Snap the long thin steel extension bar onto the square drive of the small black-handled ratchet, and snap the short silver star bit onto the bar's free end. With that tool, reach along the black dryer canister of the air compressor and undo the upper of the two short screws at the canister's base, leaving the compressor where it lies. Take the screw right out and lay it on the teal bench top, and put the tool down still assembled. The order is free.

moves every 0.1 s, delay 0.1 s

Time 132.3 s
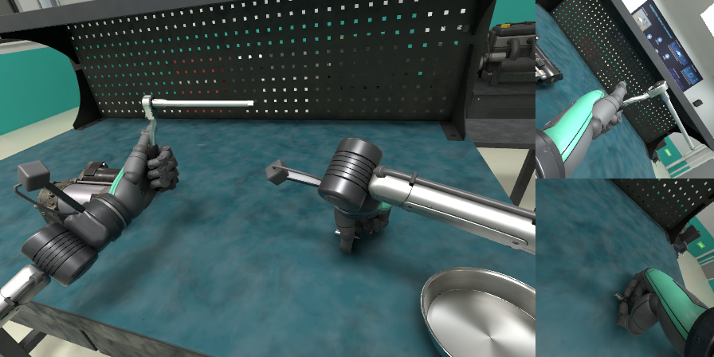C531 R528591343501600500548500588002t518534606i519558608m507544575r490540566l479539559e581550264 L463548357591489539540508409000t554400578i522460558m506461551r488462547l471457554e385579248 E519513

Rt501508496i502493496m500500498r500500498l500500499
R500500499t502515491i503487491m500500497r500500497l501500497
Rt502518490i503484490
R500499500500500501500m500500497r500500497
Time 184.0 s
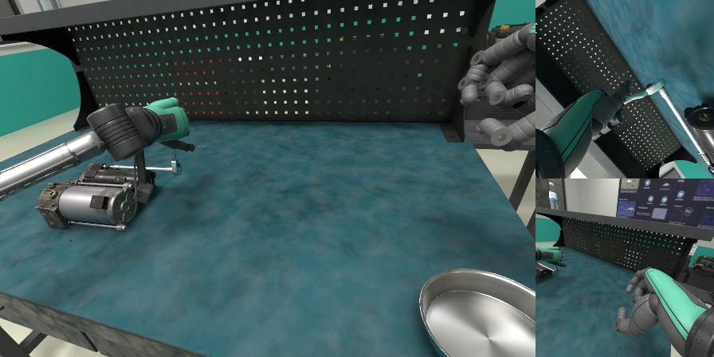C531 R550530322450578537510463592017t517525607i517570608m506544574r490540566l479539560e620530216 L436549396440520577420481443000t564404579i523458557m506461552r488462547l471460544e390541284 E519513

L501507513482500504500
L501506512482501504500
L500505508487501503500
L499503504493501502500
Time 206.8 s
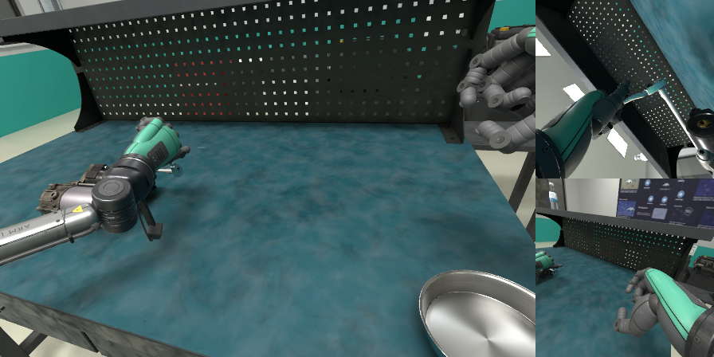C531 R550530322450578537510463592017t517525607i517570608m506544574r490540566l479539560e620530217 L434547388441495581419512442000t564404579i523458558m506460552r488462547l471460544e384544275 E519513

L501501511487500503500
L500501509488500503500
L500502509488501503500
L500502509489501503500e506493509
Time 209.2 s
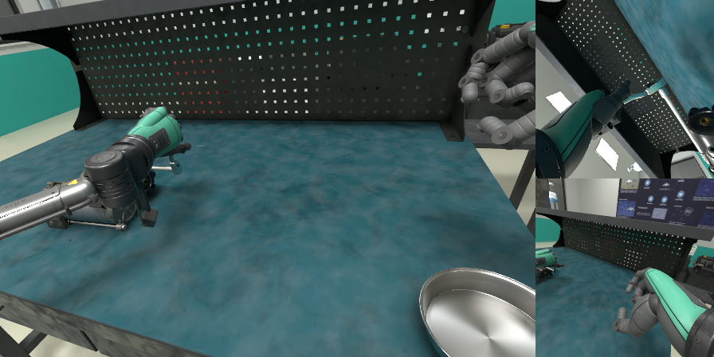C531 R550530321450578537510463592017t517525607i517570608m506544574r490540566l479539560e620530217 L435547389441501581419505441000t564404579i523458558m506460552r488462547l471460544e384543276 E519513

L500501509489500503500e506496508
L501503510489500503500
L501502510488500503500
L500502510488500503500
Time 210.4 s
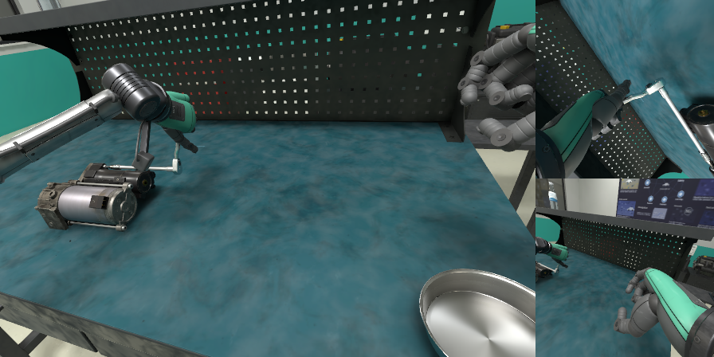C531 R550530321450578537510463592017t517525607i517570608m506544574r490540566l479539560e620530216 L437551401438534571422465448000t564404579i523458558m506460552r488462547l471460544e398538290 E519513

L491496474532501492500m499498501r500498501l500499502
L491499475533500492500
L492502477532501493500m500496500r500498498l499499499
L492505479530501494500m500496500
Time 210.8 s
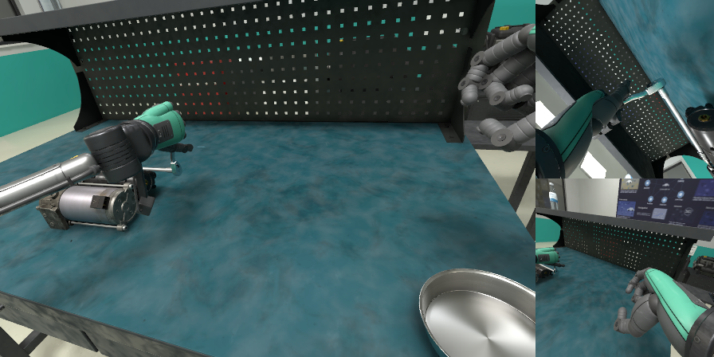C531 R550530322450578537510463592017t517525607i517570608m506544574r490540566l479539560e620530217 L435547391441506580420500440000t564404579i523458558m505461553r488462548l471460545e385543278 E519513

L494505486521501495500
L497503498506501499500
L499501506495500502500
L500500509492499502500
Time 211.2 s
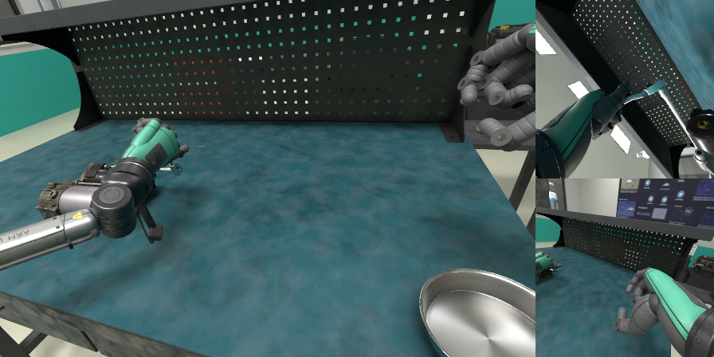C531 R550530322450578537510463592017t517525607i517570608m506544574r490540566l479539560e620530217 L434547385442488581419520445000t564404579i523458558m506461553r488462547l471460544e382545273 E519513

L500499509491500502500
L500499509490500503500
L500499509490500503500
L500500510490500502500
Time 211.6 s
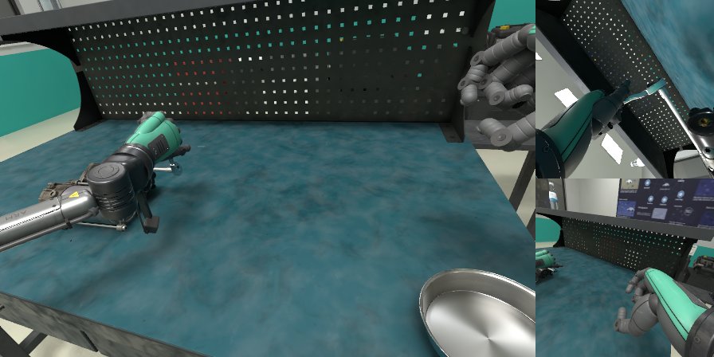C531 R550530322450578537510463592017t517525607i517570608m506544574r490540566l479539560e620530217 L434547388442496581419510442000t564404579i523458558m506461553r488462547l471460544e383544275 E519513

L500501510489500502500e505493508
L500502509489500503500e505495507
L500502510489500503500e506497508
L501502510489500503500
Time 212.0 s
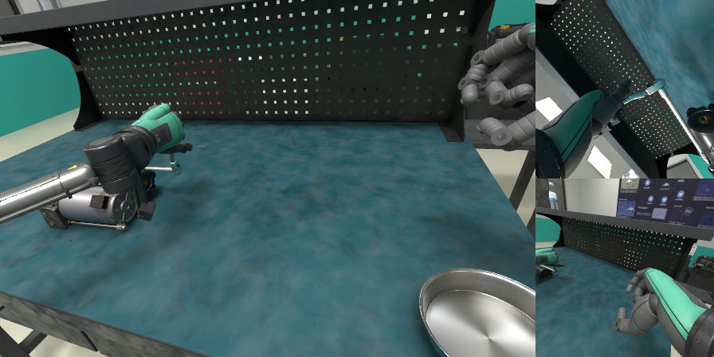C531 R550530322450578537510463592017t517525607i517570608m506544574r490540566l479539560e620530217 L435547391441507581419498441000t564404579i523458558m506461553r488462547l471460544e385542278 E519513

L501502510489500503500
L501502510489500502500
L501502509489500502500
L501502509489500503500
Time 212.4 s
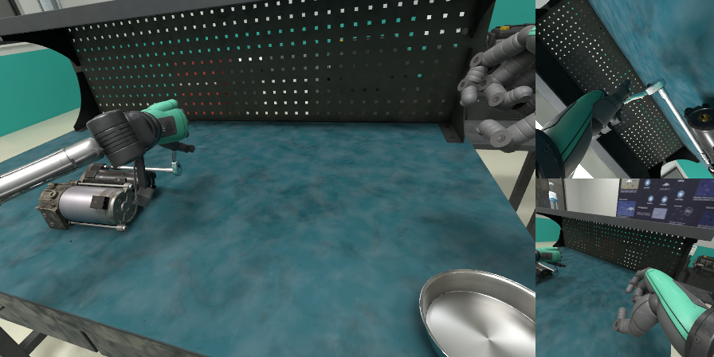C531 R550530322450578537510463592017t517525607i517570608m506544574r490540566l479539560e620530217 L436548395440517578420485442000t564404579i523458558m506461553r488462547l471460544e389541282 E519513

L501502511488500503500
L502505515482500504500
L503507516479500505500
L500502504496500501500
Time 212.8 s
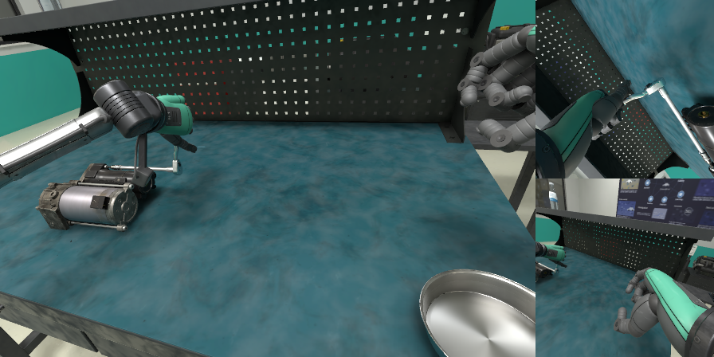C531 R550530322450578537510463592017t517525607i517570608m506544574r490540566l479539560e620530217 L437550400439530573421469447000t564404579i523458558m506461553r488462547l471460544e396539289 E519513

L496495488517500496500
L492492477529501493500
L491495474533501492500
L491499475533501492500
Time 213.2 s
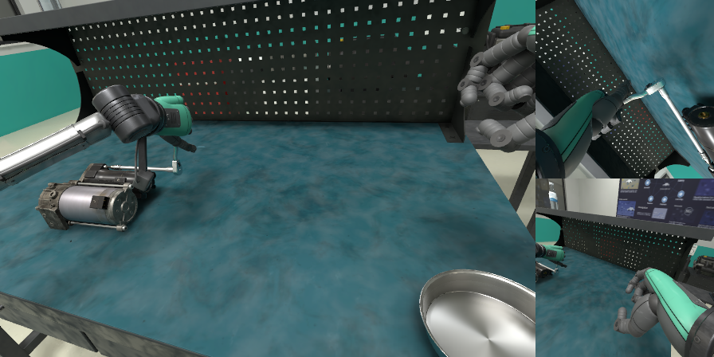C531 R550530322450578537510463592017t517525607i517570608m506544574r490540566l479539560e620530217 L436549396440522577420480443000t564404579i523458558m506461553r488462547l471460544e391541285 E519513

L492502477532501493500
L492504479531501493500
L494504486522501495500
L497502497506501499500
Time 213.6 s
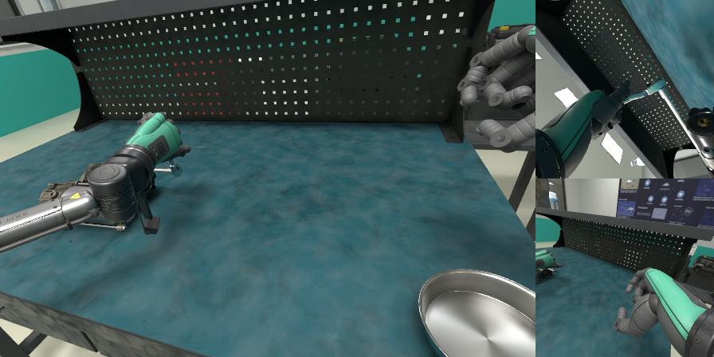C531 R550530322450578537510463592017t517525607i517570608m506544574r490540566l479539560e620530217 L434547386441491581419517443000t564404579i523458558m506461553r488462547l471460544e383545274 E519513

L499500506495500501500
L499499509492499502500
L500498509491500502500
L500498509491500502500
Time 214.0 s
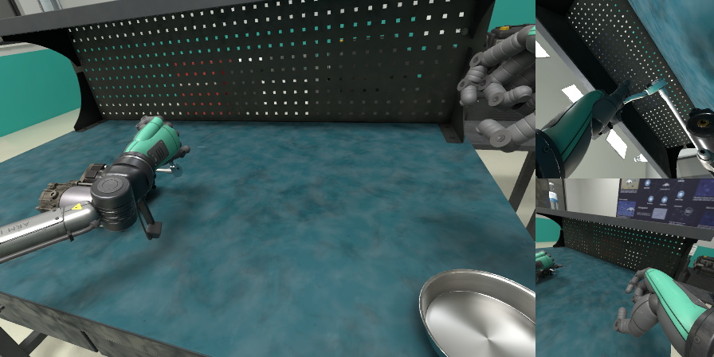C531 R550530322450578537510463592017t517525607i517570608m506544574r490540566l479539560e620530217 L434547386442492581419516443000t564404579i523458558m506461553r488462547l471460544e383545274 E519513

L500499509491500502500
L500500509490500502500e504493507
L500501510490500502500e504493507
L500501510490500503500e506497508
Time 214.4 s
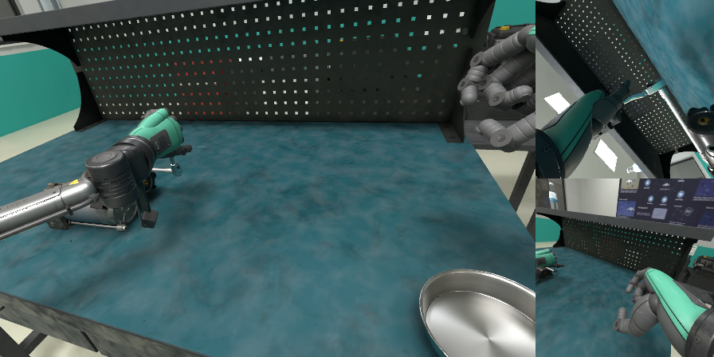C531 R550530322450578537510463592017t517525607i517570608m506544574r490540566l479539560e620530217 L435547389441502581419504441000t564404579i523458558m506461553r488462547l471460544e384543276 E519513

L500501510489500503500
L500501510489500502500
L500502510489500502500
L501502510490500502500
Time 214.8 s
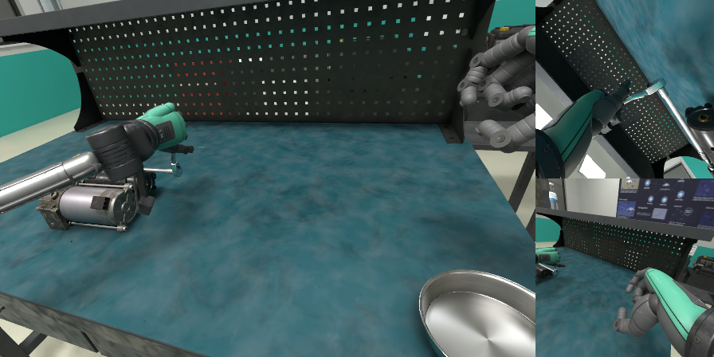C531 R550530322450578537510463592017t517525607i517570608m506544574r490540566l479539560e620530217 L436548394441514579420489442000t564404579i523458558m506461553r488462547l471460544e388542281 E519513

L501502510490500502500
L500501510489500502500
L500501510488500503500
L502505515482500504500
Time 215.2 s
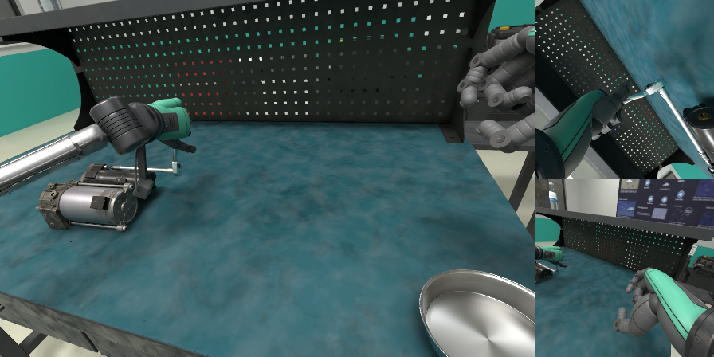C531 R550530322450578537510463592017t517525607i517570608m506544574r490540566l479539560e620530217 L437549397440524576420476444000t564404579i523458558m506461553r488462547l471460544e393540286 E519513

L503507518478500505500
L502505512484500504500
L501502504
hold
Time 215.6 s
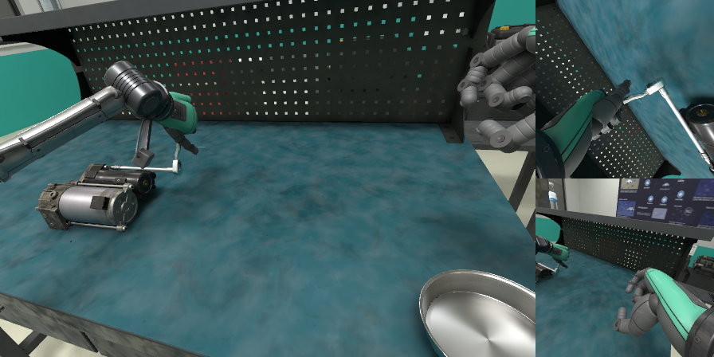C531 R550530322450578537510463592017t517525607i517570608m506544574r490540566l479539560e620530216 L438552402437538568423459452000t564404579i523458558m506461553r488462547l471460544e401538293 E519513

hold
L496495492513500497500
L494492484525500494500
L492493477530500492500
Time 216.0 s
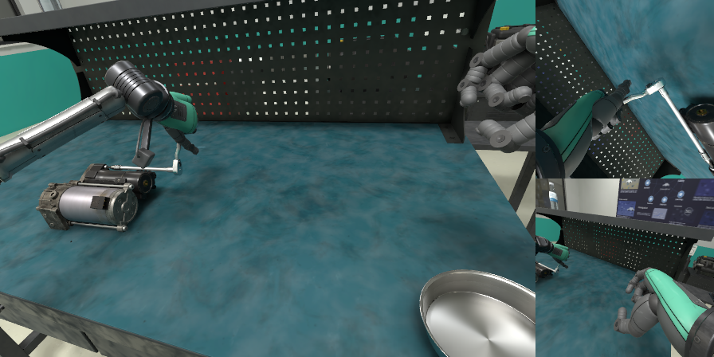C531 R550530322450578537510463592017t517525607i517570608m506544574r490540566l479539560e620530216 L437551401438534570422463449000t564404579i523458558m506461553r488462547l471460544e399539291 E519513

L491496475532501492500
L491498476533501492500
L491501477532501492500
L491504479531500493500
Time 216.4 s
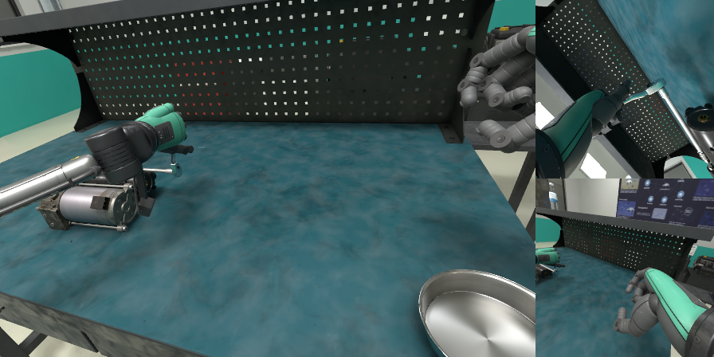C531 R550530322450578537510463592017t517525607i517570608m506544574r490540566l479539560e620530217 L435547390441502581419503441000t564404579i523458558m506461553r488462547l471460544e384544275 E519513

L494503489517500496500
L499500507494500501500
L501497517483500504500
L501498515484500504500
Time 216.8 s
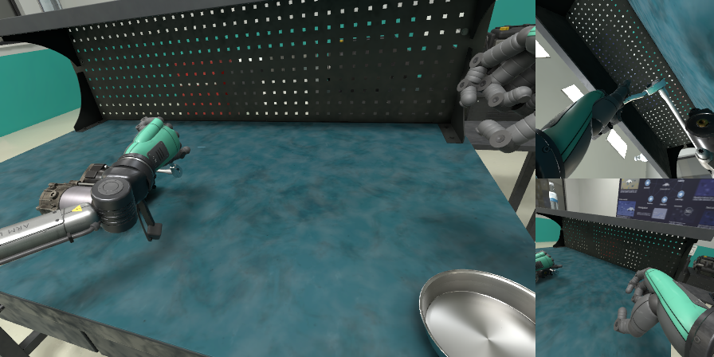C531 R550530322450578537510463592017t517525607i517570608m506544574r490540566l479539560e620530217 L434547387441495581419511442000t564404579i523458558m506461553r488462547l471460544e384544275 E519513

L500500511487500503500
L500501510489500502500e505494508
L500501510490500502500
L500501510489500502500
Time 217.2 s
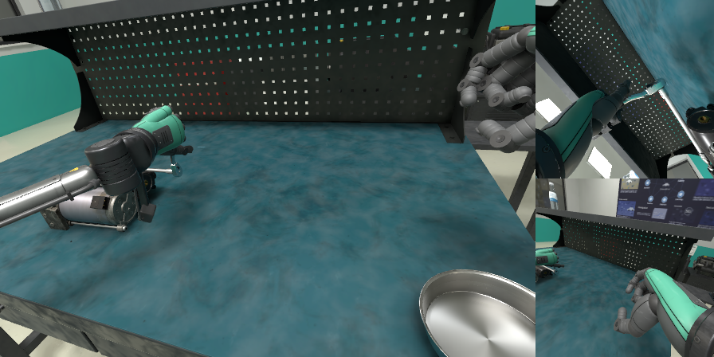C531 R550530322450578537510463592017t517525607i517570608m506544574r490540566l479539560e620530217 L436548391441507581419497441000t564404579i523458558m506461553r488462547l471460544e386543278 E519513

L500501510489500502500
L500501510489500502500
L500501510489500502500
L500501510489500502500
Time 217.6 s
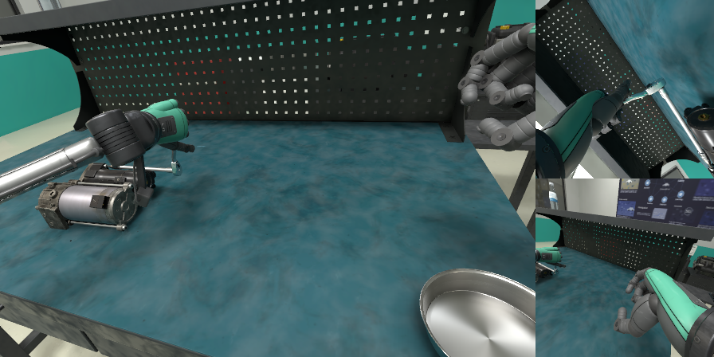C531 R550530321450578537510463592017t517525607i517570608m506544574r490540566l479539560e620530217 L436548395440517578420484442000t564404579i523458558m506461553r488462547l471460544e389541282 E519513

L500502511488500502500
L501505515482499504500
L502506516479499505500
L500501504496500501500
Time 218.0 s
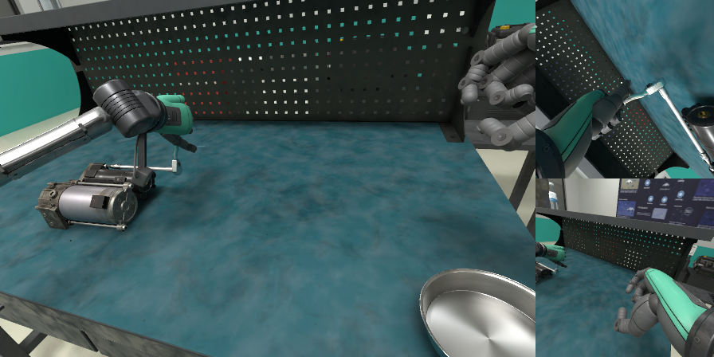C531 R550530321450578537510463592017t517525607i517570608m506544574r490540566l479539560e620530217 L437550399438530573421469447000t564404579i523458558m506461553r488462547l471460544e396539289 E519513

L495494488517501495500
L491493478529501492500
L490495475532500492500
L491499476533500492500
